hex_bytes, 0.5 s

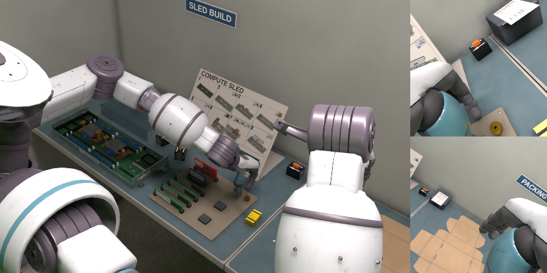R 267 601 614, 0 100 0, 67 0 75, 119, tips 21 -14 152, 30 130 154, 6 130 155. L 164 1086 1135, -1 100 0, -66 -1 -75, 19, tips 21 -31 154, 22 -85 155, 8 -55 93. Base. Camera 1133, 1 60 80, 100 -2 0

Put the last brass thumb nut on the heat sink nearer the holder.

80080080080080080000080080080080080080080080080088A805863800800800D6A800800800800800800800800800800800800
